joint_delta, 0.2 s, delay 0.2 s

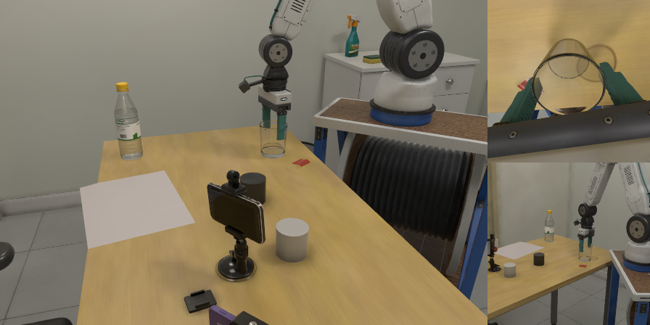R joints 52 18 139 0 23 -15, 469 -330 73, 0 0 -100, -60 -80 0, 79. Camera 1437 140 470, -78 -46 -42, -50 86 -1

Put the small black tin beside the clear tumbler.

R500493499499509501531
